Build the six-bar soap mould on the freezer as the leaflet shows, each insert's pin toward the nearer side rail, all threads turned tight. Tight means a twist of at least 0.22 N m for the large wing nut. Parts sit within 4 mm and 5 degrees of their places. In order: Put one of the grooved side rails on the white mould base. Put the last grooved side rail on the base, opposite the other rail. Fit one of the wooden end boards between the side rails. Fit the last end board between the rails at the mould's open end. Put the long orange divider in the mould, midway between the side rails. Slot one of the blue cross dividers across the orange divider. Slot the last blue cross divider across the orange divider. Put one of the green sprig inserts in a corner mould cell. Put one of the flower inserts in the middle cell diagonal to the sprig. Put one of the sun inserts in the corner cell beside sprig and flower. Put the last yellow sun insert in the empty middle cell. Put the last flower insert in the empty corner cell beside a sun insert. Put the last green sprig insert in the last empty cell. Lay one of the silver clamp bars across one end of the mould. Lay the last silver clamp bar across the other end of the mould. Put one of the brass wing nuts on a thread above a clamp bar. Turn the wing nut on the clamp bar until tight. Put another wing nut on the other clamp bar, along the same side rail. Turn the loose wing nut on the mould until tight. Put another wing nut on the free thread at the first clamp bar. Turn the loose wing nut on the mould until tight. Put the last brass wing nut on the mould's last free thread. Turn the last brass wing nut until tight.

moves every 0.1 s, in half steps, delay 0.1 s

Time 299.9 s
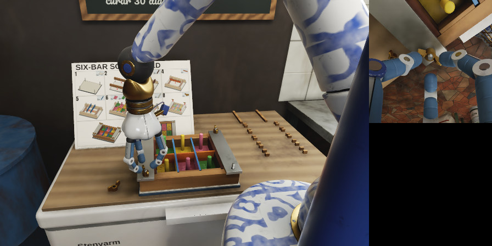C528 R475595376499600500564500423026t500479646i518510646m482511647e533478356

R501510498500424500500
R502520501500458500500t500502501i498499501m502498500
R502524501500482500500t500504501i497498501m504497500e497514521
R500522500500500500500t500504500i496498500m504497500e498514522
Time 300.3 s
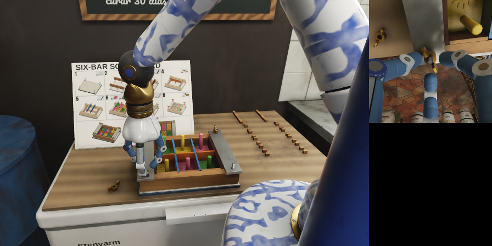C528 R475598376500600500588500452024t500480647i518510647m483510647e534479359

R502514501500530500500t500504498i495497498m505497498e497508512
R500506500500560500500t500511495i487492493m513493493
R500500500500586500500t500509496i489494494m511494494
R502500501500602500500t500511496i487493493m512494494
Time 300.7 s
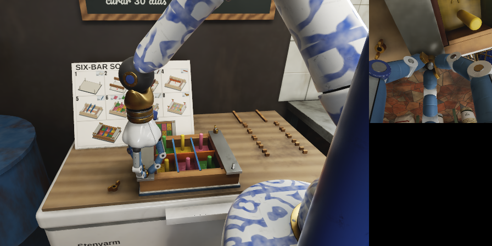C528 R475600376500600500564500423012t500485646i513507645m489505644e532481360

R502500501500608500500t500510496i488493494m510495495
R502500501500612500500t500510495i488492493m511495494
R502500501500612500500
R503500502500610500500i490493494m510496495
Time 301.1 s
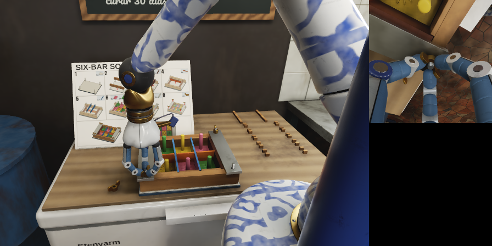C528 R475600376499600500488500401011t500486646i512508645m490505644e529480355

R503500502500610500500t500508496i491493495m508497496e482496468
R504500500500610500500t500507497i492493495
R503500499500612500500m507496496
R504500500500612500500
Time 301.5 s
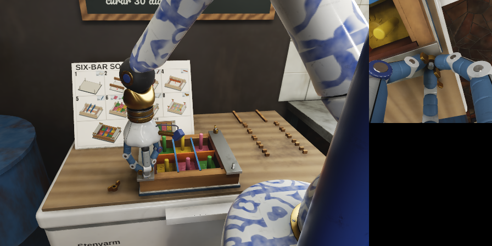C528 R475600377499600501420499441011t500486646i513507646m490506644e526479349

R504500498500610500500t500506497i492494496m505497497
R504500498498610499500t500505497i492496496m504497498
R505500496498612499500t500503498i493497497m501499499
R503502495500610500500m500499500e482504468
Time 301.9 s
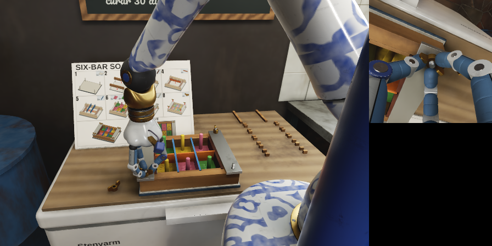C528 R475600378499600501402499517011t500486646i516507646m493505643e523479344

R501500494500596500500
R498500492500576500500t500504499i488497496m501499500
R496500491500544500500t500505498i486497495m502499499
R495500490500518500500t500506497i484497494m503498498
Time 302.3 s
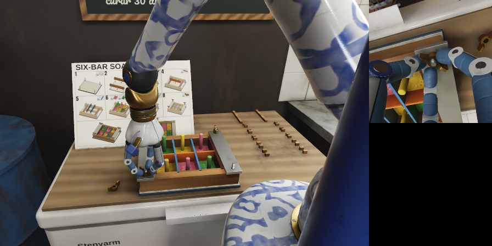C528 R477600378499600502425498566012t500487645i520506647m493504643e521479340

Rt500506497i483496493m503498498
hold
R492500493500496500500i484495493
R492500493500474500500t500502498i488497495m498502501
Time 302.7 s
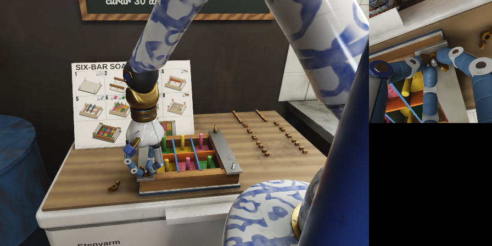C528 R477600378499600502425498566010t500487645i520506647m495502641e521479340

R492500493500450500500t500496500i494501498m491506504
R495500492498440499500t500492501i500504500m488508505
R497498493499444497500t500492501i501504500m488507504
R499490495501466498500t500493502i502504500m493504502
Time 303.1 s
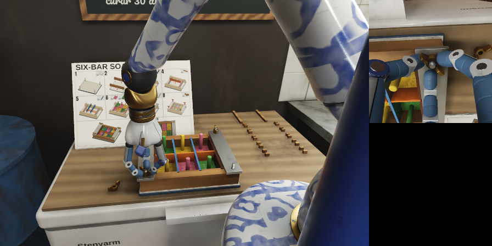C528 R476600377500600501406499533022t500480646i518509646m484509646e522479342

R499480497500486500500t500495501i501502500m497502501
R501470498
R500464500500500500500i502501500m498501500
R493464500500504500500t500501500
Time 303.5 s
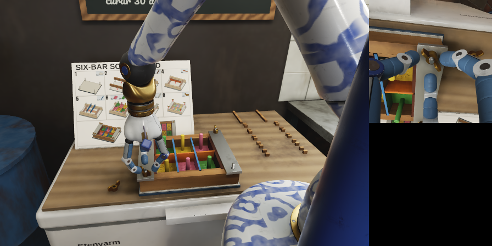C528 R476594377499600501404499528030t500476647i519511646m481511647e525477341

R482470503500508500500t500501500
R462490505500516500500
R443510505500524500500
R423526507500532500500e436544501
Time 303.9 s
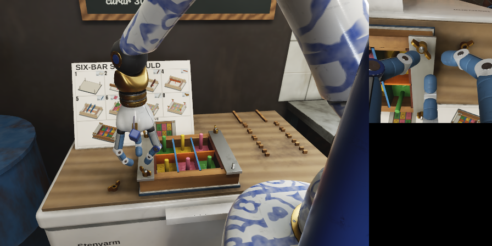C528 R468592378500600501408499539031t500477647i520512646m480511647e522479341

R416538508500536500500e427554500
R430550507501530503500
R453556504501520503500
R475548503501510503500
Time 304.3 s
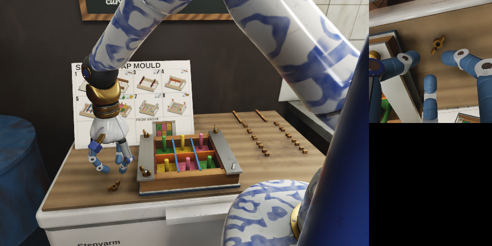C528 R454600379500600501417499556031t500477647i521512646m480512647e511488342

R490534501
R499516502
R502504501
R502500501500502500500
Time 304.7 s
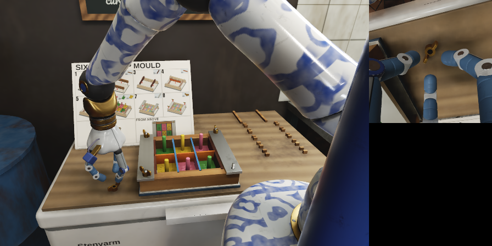C528 R452606380499600502419498558031t500477647i521512646m480512647e506493343

hold
R500500500500500500500
hold
R500508500
R500518500
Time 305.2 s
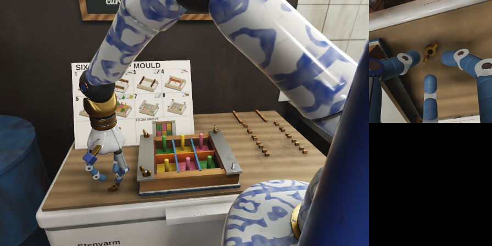C528 R452606380499600502419499559031t500477647i521512646m480512647e506493343

R500530500
R499538502498500499500
R500534500
R500524500
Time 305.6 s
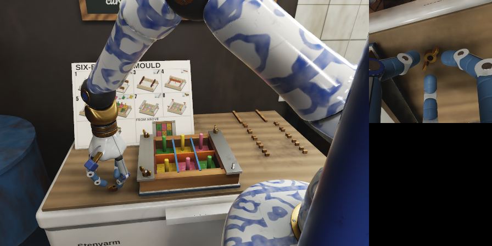C528 R452613380500600501419500559031t500477647i521512646m480512647e503497345

R501512498
hold
hold
Rt500503500i498499500m502499500
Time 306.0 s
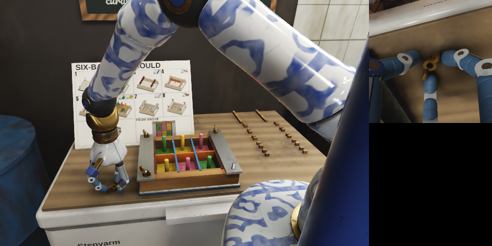C528 R452615380500600501419499559031t500477647i520512646m480511647e503498345

Rt500505500i496498500m504498500
Rt500505500i496498500m504498500
Rt500505500i496497500m504498500
Rt500505500i496497500m504498500
Rt500505500i496497500m504497500
